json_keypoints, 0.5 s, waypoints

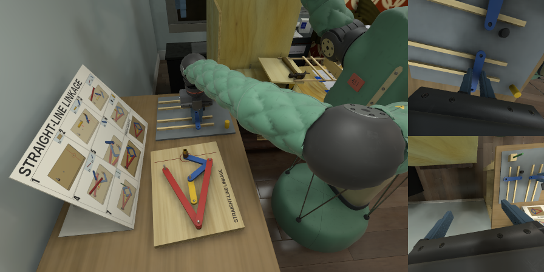R 685 -511 321, 0 0 -100, 0 100 0, 110. L 714 -155 39, 0 0 -100, -99 15 0, 17. Camera 845 466 576, -17 -69 -71, -97 26 -1
{"right": {"points": [685.3, -510.8, 440.9, 685.0, -575.5, 320.8, 685.0, -445.5, 321.1]}, "left": {"points": [713.7, -155.5, 159.3, 695.4, -152.3, 39.4, 731.8, -157.8, 39.3]}}

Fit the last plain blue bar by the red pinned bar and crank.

{"right": {"points": [684.8, -510.1, 441.3, 684.6, -574.9, 321.2, 684.6, -444.9, 321.4]}, "left": {"points": [756.6, -71.7, 205.9, 746.7, -74.0, 85.9, 765.9, -68.4, 85.9]}}
